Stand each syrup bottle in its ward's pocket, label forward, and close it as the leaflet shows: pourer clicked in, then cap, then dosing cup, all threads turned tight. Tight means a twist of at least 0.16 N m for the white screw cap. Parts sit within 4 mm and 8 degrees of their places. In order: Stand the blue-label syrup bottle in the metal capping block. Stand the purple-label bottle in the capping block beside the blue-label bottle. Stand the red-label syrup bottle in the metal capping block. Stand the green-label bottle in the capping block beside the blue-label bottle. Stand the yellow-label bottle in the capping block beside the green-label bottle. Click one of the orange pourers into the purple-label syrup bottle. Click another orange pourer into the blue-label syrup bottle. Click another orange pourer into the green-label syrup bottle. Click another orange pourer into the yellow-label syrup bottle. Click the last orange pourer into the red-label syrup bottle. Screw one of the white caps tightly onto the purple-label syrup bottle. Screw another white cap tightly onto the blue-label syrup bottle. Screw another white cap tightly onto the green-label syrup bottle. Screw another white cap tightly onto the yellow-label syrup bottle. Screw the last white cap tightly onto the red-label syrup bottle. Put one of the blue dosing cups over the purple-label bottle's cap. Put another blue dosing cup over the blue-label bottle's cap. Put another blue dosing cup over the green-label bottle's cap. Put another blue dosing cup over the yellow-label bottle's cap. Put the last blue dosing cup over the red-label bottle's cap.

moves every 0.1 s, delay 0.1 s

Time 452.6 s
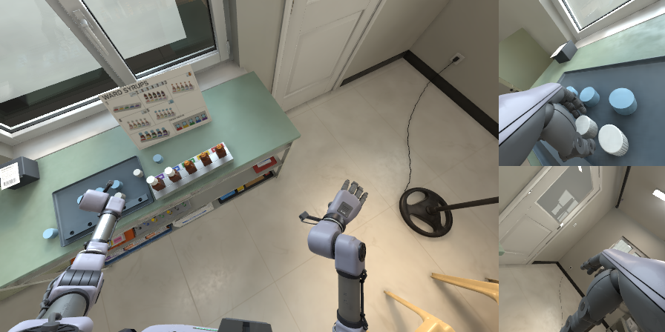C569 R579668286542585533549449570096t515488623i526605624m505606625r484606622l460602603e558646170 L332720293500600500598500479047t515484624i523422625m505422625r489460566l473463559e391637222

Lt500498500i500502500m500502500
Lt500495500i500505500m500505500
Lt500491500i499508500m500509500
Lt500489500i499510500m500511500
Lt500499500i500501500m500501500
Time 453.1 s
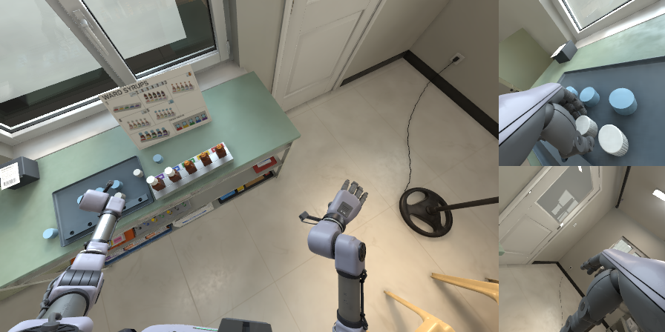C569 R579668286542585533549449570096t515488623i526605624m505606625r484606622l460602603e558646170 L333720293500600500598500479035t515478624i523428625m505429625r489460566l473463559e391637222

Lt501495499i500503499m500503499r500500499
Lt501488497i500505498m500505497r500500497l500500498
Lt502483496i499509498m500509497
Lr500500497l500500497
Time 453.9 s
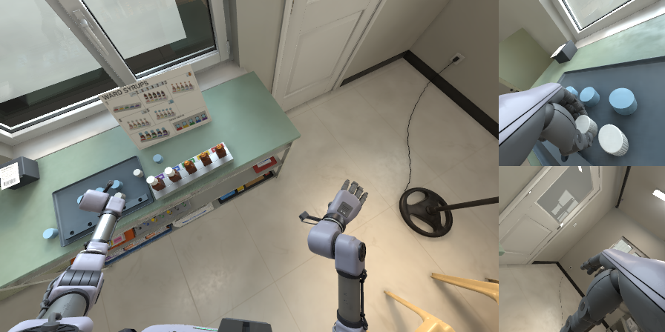C569 R579668286542585533549449570096t515488623i526605624m505606625r484606622l460602603e558646170 L333720293500600500598500479027t515474624i522432625m505432625r489460561l473463555e391637222

L500498500
L500490500r500499497l500499498
L502480500
L516473498
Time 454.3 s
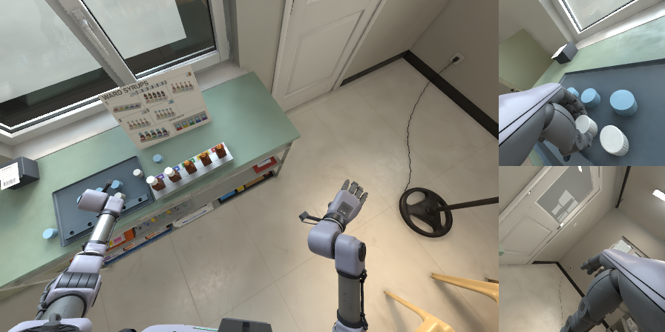C569 R579668286542585533549449570096t515488623i526605624m505606625r484606622l460602603e558646170 L333717293500600500598500479026t515473624i522432625m505432625r488459557l473462553e390636220

L534471496500501500500r500499499l500499499
L550476495500503500500
L560482494
L564486494499502499500r500499500l500499499
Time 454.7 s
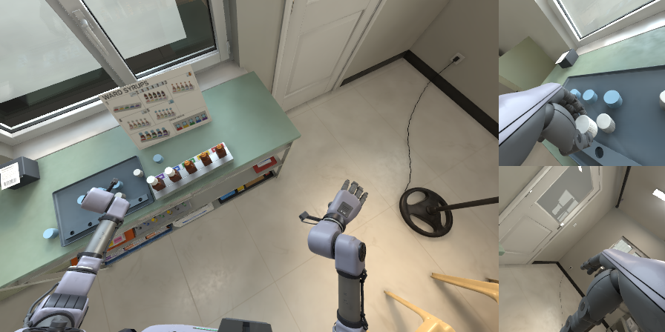C569 R579668286542585533549449570096t515488623i526605624m505606625r484606622l460602603e558646170 L348706292499600500597501477026t515473624i522432625m505432625r488458556l473461552e386634209

L566486494499503499500
L566486495500503499500
L566486497500503499500
L563486505500503500500
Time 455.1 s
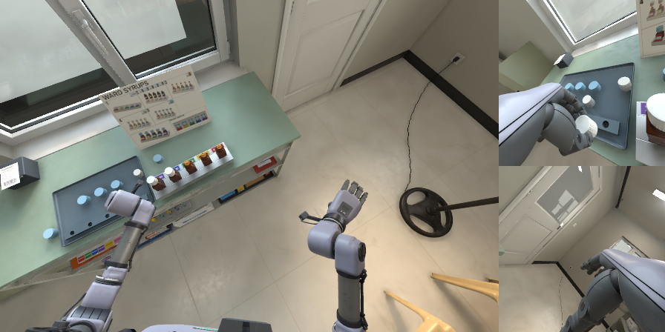C569 R579668286542585532549448570096t515488623i526605624m505606625r484606622l460602603e557646170 L376700289500600500596501473026t515473624i522432625m505432625r488457556l472460551e399641201

L561484515500503500500
L558483528500503499500
L552483537499504499500
L546483543499504500500
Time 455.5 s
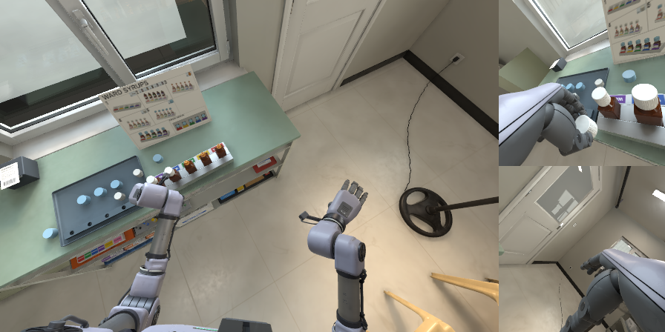C569 R579667286542585532549448570096t515488623i526605624m505606625r484606622l460602603e557646170 L401693297500600501595500469026t515473624i522432625m505432625r488457556l472460551e424651205

L544483546500503500500
L542484544500503500500
L538485541500503500500
L529488532
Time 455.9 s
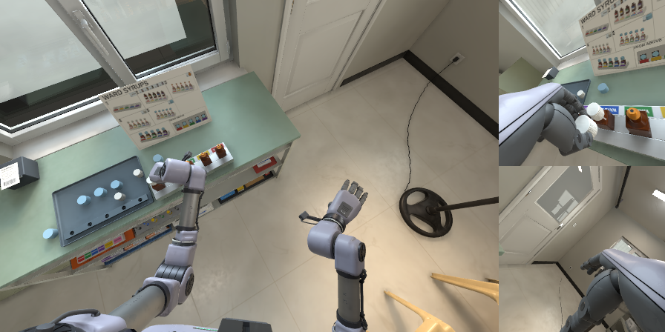C569 R579668286542585533549448570096t515488623i526605624m505606625r484606622l460602603e557646170 L419686315499600500594500465026t515473624i522432625m505432625r488457556l472460551e445651224

L520492521501501499500
L510496511501501499500
L503499503
hold
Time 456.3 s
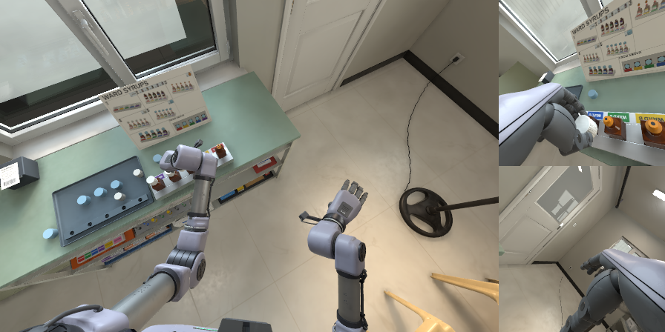C569 R579668286542585533549448570096t515488623i526605624m505606625r484606622l460602603e557646170 L427683323500600500593500463026t515473624i522432625m505432625r488457556l472460551e453649233

hold
L500500500
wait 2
L501502509
L502505518
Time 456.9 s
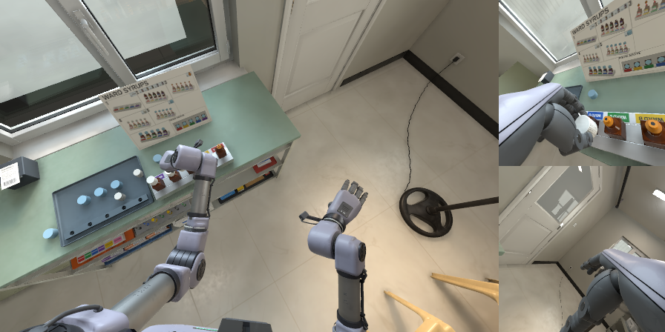C569 R579668286542585533549449570096t515488623i526605624m505606625r484606622l460602603e558646170 L427683323500600500593500463026t515473624i522432625m505432625r488457556l472460551e453649233

L502509523
L502513520
L501515512
L501515505
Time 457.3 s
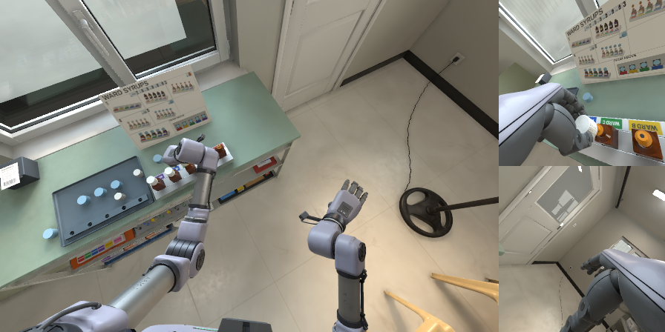C569 R579668286542585533549448570096t515488623i526605624m505606625r484606622l460602603e558646170 L427686331500600500593500463026t515473624i522432625m505432625r488457556l472460551e452647241

L500511500
L500507499
L500505500
L500505500
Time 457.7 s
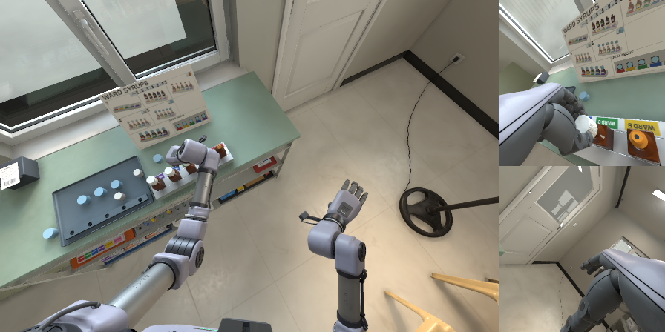C569 R579668286542585533549449570096t515488623i526605624m505606625r484606622l460602603e558646170 L428691333500600500593500463026t515473624i522432625m505432625r488457556l472460551e452646241

L500503500
hold
hold
L500503500
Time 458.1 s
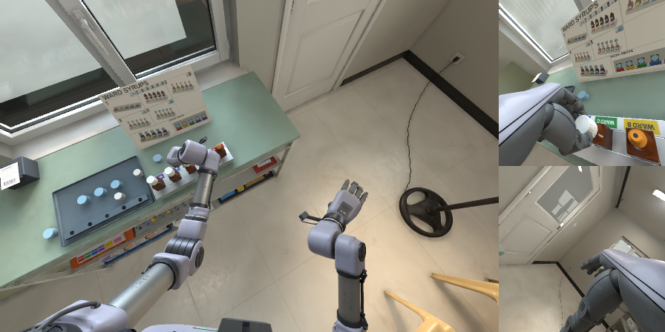C569 R579668286542585533549449570096t515488623i526605624m505606625r484606622l460602603e558646170 L428693333500600500593500463026t515473624i522432625m505432625r488457556l472460551e452646241

L500506500500502500500
L500505500500514501500
L500502500500528500500
L499501499500540500500
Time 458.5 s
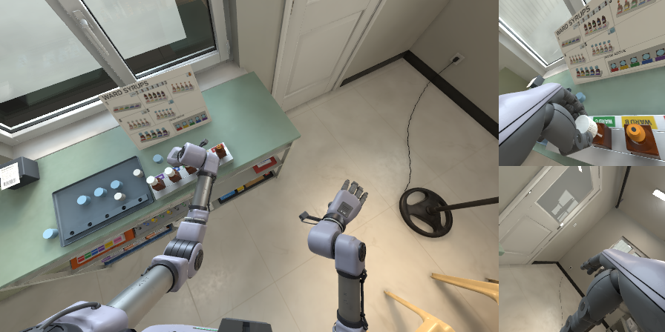C569 R579668286542585533549449570096t515488623i526605624m505606625r484606622l460602603e558646170 L428694333500600500587500450026t515473624i522432625m505432625r488457556l472460551e451647240

L499501499500546500500
L500500499500550500500
L500500500500551499500
L500500500500551499500
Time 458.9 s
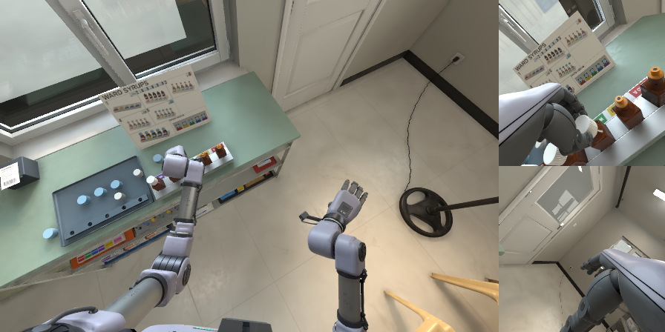C569 R579668286542585533549449570096t515488623i526605624m505606625r484606622l460602603e558646170 L428694332499600499537500407026t515473624i522432625m505432625r488457556l472460551e442651230

L499500500500551499500
L500501500500551499500
L500501500500550499500
L500500500500551499500
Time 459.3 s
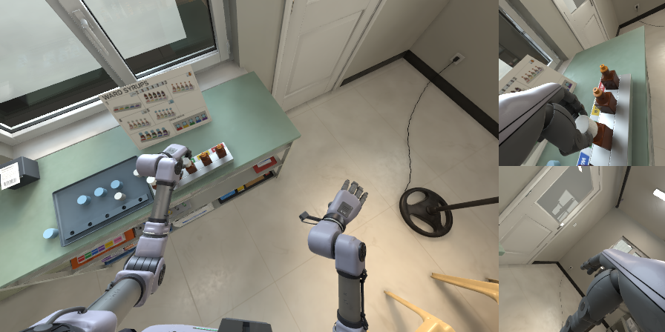C569 R579668286542585533549449570096t515488623i526605624m505606625r484606622l460602603e558646170 L427694332499600500464499407026t515473624i522432625m505432625r488457556l472460551e425649229

L499500500499552499500
L499501501499551499500
L500501501499551498500
L500500501499552499500
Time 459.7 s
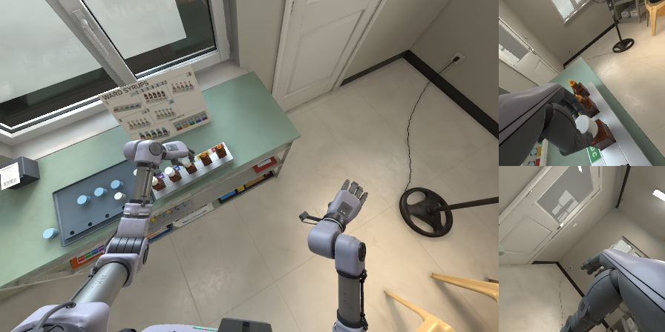C569 R579668286542585533549448570096t515488623i526605624m505606625r484606622l460602603e558646170 L427695332498600501410499456026t515473624i522432625m505433625r488457556l472460551e414643242

L500500501499552499500
L501501500499551500500
L501501500499549500500
L501500500498546500500
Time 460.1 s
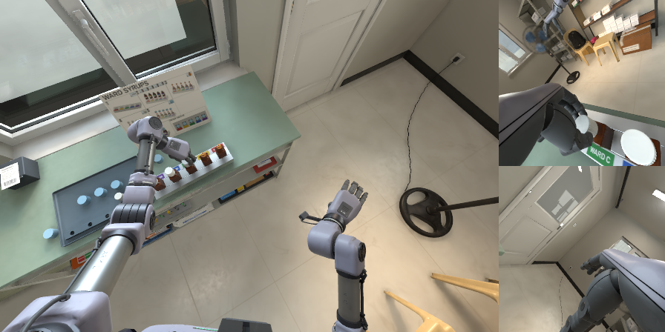C569 R579668286542585533549448570096t515488623i526605624m505606625r484606622l460602603e557646170 L427695333500600502404499529026t516473624i522432625m505433625r488457556l472460551e419633263

L501500500498541501500
L502500499499534501500
L502500499499518501500t499486496i500508498m500506498
hold
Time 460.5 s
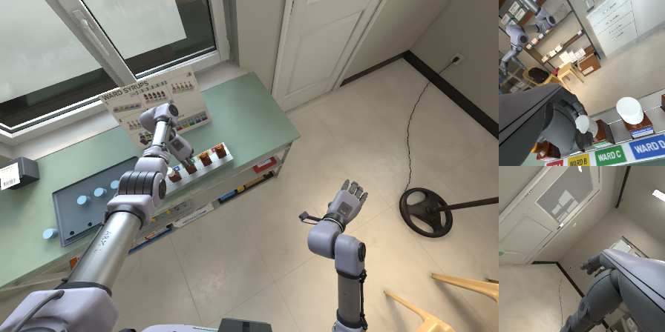C569 R579668286542585533549448570096t515488623i526605624m505606625r484606622l460602603e557646170 L427695333501600501433500574026t516473624i522432625m505433625r488457556l472460551e430618281

hold
hold
L500500499500498501500t500492498i500504499m500504499
L500500499500497500500t500499500i500501500m500501500
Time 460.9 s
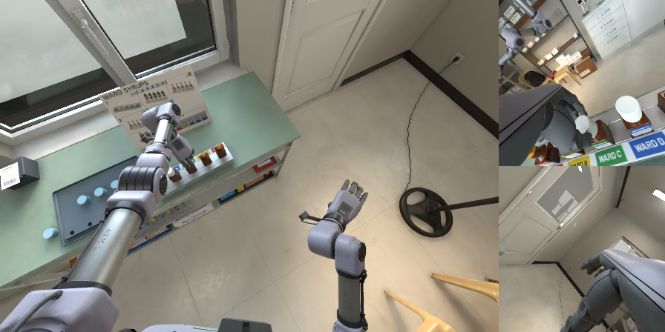C569 R579668286542585533549449570096t515488623i526605624m505606625r484606622l460602603e558646170 L427695333500600500434500575026t514473624i522432625m505432625r488457556l472460551e432615284

L500500498500496500500t500501500i500499500m500499500
L500500500499494500500
L500501499499484500500t501500500i500499500m500499500
L500500500500471500500t501500500i500498500m500499500
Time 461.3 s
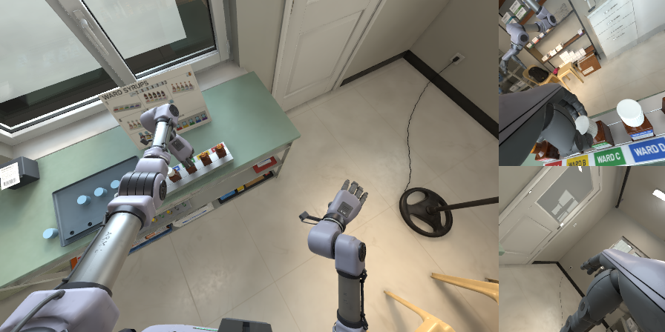C569 R579668286542585533549449570096t515488623i526605624m505606625r484606622l460602603e558646170 L427695333500600500427500569030t514475624i523431625m505431625r488457556l472460551e430619281

L500501498500459500500t501502500i500497500m500497500
L500501499500450500500t500502500
L500500499501446499500t500502500i500499500
L501500498501446499500r500501502l500501502
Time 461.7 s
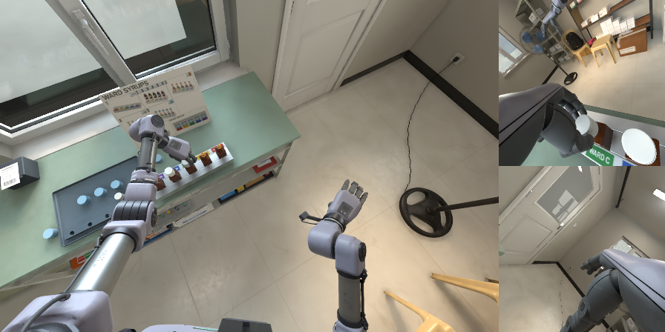C569 R579668286542585533549449570096t515488623i526605624m505606625r484606622l460602603e558646170 L427695333498600499401499514034t515477624i523428625m505428625r488457556l472460551e421632265

L501500499501445499500t500502500m500499500r500501505l500501504
L501500500501445499500i500499500r500501505l501502505
L501500500501446499500r500501505l500502505
L501500500501445499500r500501505l500501504
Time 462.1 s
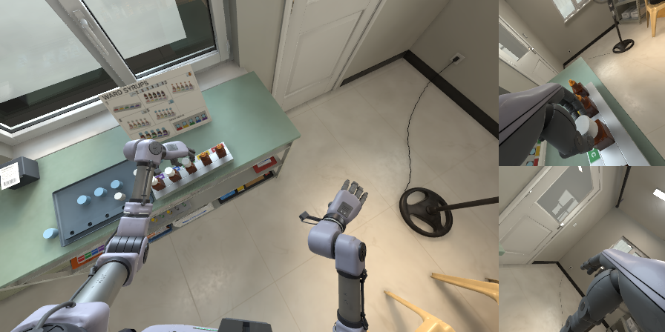C569 R579668286542585533549449570096t515488623i526605624m505606625r484606622l460602603e558646170 L427695332499600499421499439037t515479624i523427625m505427625r488458561l473462555e414643243

L502500500501445500500r500501504l500500503
L501500501501446501500r500501503
L501500501501445501500l500500501
L501500501501445501500
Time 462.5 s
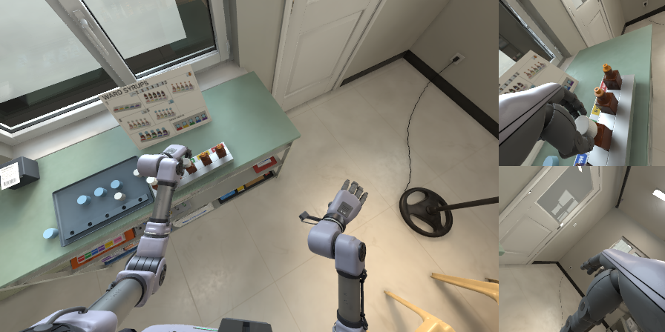C569 R579668286542585533549449570096t515488623i526605624m505606625r484606622l460602603e558646170 L427695332501600499489499401037t515479624i523427625m505427625r489459565l473462559e425650229

L501500501501447501500
L501499501500445502500
L501499501500447502500
L501499502500445502500
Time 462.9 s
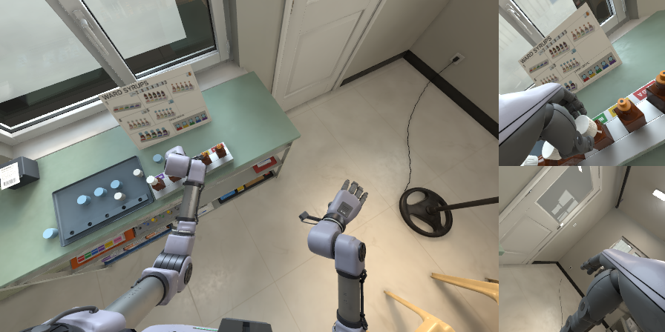C569 R579668286542585533549448570096t515488623i526605624m505606625r484606622l460602603e557646170 L428695332501600500562499422037t515479624i523427625m505427625r489460566l473463559e444650231

L500500501500445501500
L500499501500446501500
L499499501499447501500
L499499501499446501500
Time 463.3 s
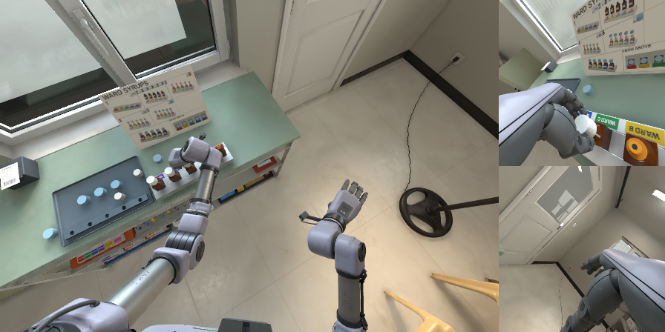C569 R579668286542585533549448570096t515488623i526605624m505606625r484606622l460602603e557646170 L428695333501600501599499489037t515479624i523427625m505427625r489460566l473463559e452645245

L499499501499445501500
L499498500499446500500
L499498500499445500500
L499498500499449500500
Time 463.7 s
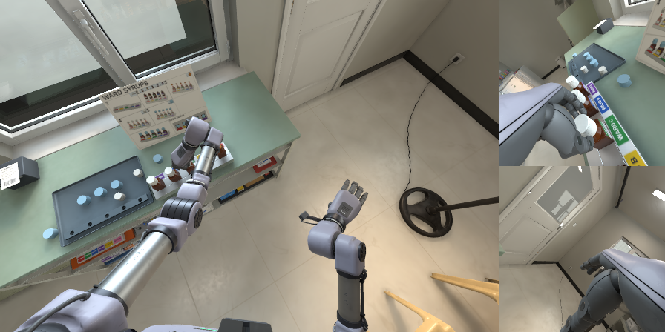C569 R579668286542585533549448570096t515488623i526605624m505606625r484606622l460602603e557646170 L427695333500600501577499563037t515479624i523427625m505427625r489460566l473463559e452633266

L499497500498468500500
L500498499498488500500
hold
hold
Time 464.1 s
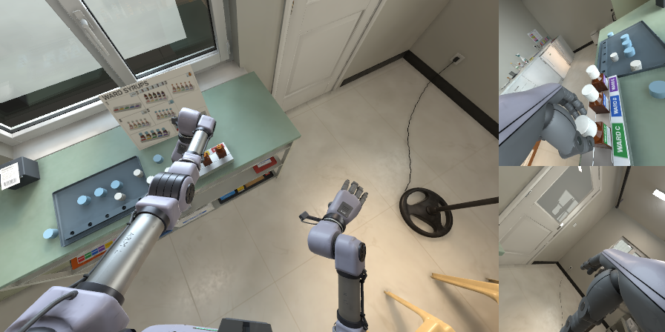C569 R579668286542585533549448570096t515488623i526605624m505606625r484606622l460602603e558646170 L427695333499600500548501588037t515479624i523427625m505427625r489460566l473463559e449619280

hold
hold
L500500500500502500500t500498500i500502500m500503500
L500500500500505500500t500494500i499506500m500505500
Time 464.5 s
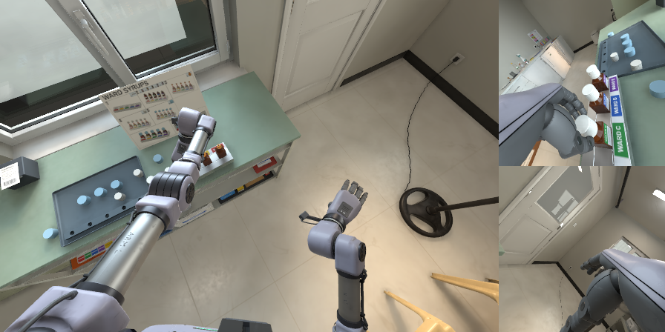C569 R579668286542585533549449570096t515488623i526605624m505606625r484606622l460602603e558646170 L427695333500600500548501588037t515479624i523427625m505427625r489460566l473463559e449619280

L500500500500510500500t500496500i499509500
L500500500500516500500t500497500i500504500m500505500
L501501500501531500500t501500500i500499500m500501500
L501502500501547500500t501493499i500501499m500502499r500500499l500500499
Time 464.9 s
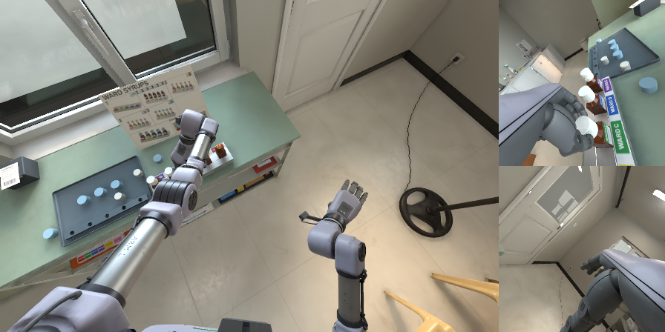C569 R579668286542585533549449570096t515488623i526605624m505606625r484606622l460602603e558646170 L427694333500600500565500576030t515476624i522432625m505432625r489460566l473463559e450623277

L501502498500554500500t501486497i500505499m500504498r500500497l500500497
L501501499500556500500t500484496i499509498m500506498
L501500500501555501500r500500497
L500500500501556501500i499510498m500508498r500500497l500500498
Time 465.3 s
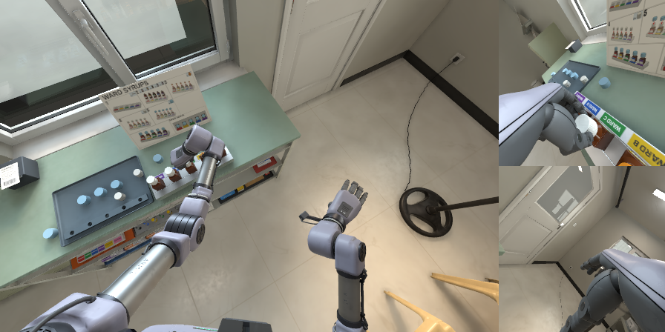C569 R579668286542585532549449570096t515488623i526605624m505606625r484606622l460602603e558646170 L428695333501600499600499509027t516473624i522431625m505432625r489460563l473463557e453639257

L500501500501555500500l500500498
L500500500501556500500t501486497r500500497l500500498
L500500500501557500500t501485496r500499497l500499498
L500501499501556500500
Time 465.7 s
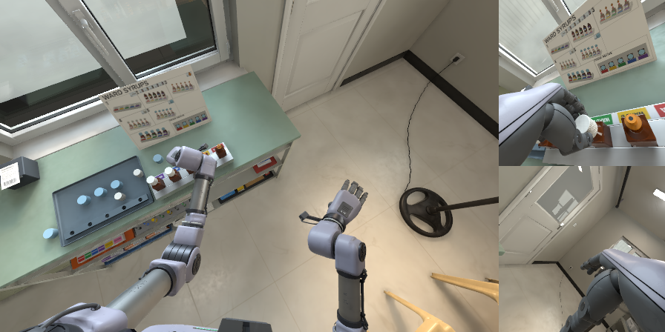C569 R579668286542585533549449570096t515488623i526605624m505606625r484606622l460602603e558646170 L428695333500600499574499433026t515474624i522432625m505433625r489460560l473462554e450648237

L500500500501555499500r500499498l500499498
L500500500501555499500
L500500500501555499500r500499498l500499498
L500500500500557499500
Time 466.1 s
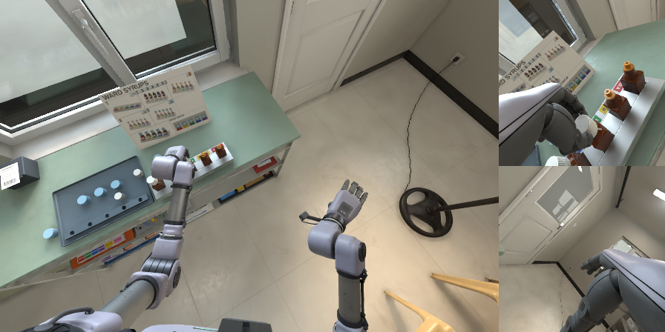C569 R579668286542585533549449570096t515488623i526605624m505606625r484606622l460602603e558646170 L428695332499600500503500400026t515473624i522432625m505433625r488458557l473461552e435651228

L500500500500556499500
L500500500500557498500
L499500500499557498500
L499500500499555498500
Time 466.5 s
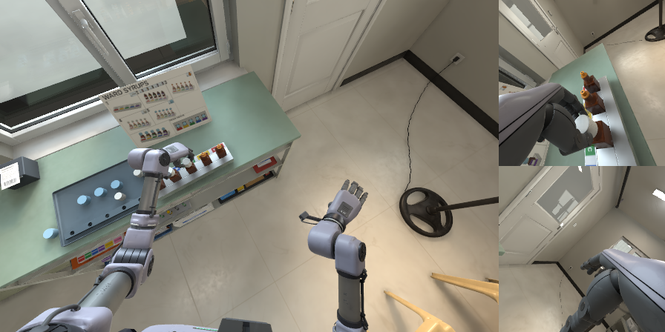C569 R579668286542585533549449570096t515488623i526605624m505606625r484606622l460602603e558646170 L427695332498600500428499430026t515473624i522432625m505433625r488458556l472461551e417646235

L500500500499555498500
L500500500499555499500
L500500501499557499500
L500500501499555499500
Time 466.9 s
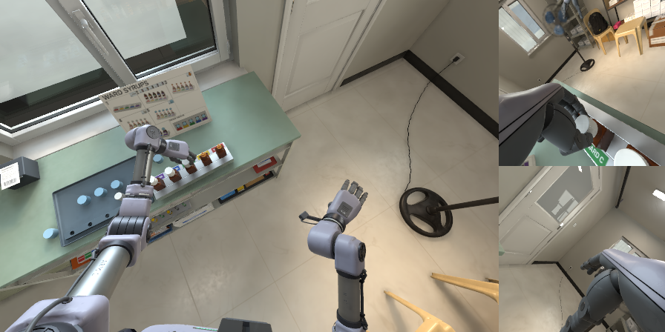C569 R579668286542585533549448570096t515488623i526605624m505606625r484606622l460602603e557646170 L427695332499600501400499503026t515473624i522432625m505433625r488458556l472461551e416638255

L501500501499549500500
L501500500499542500500
L501500500499536500500
L501499500499522501500
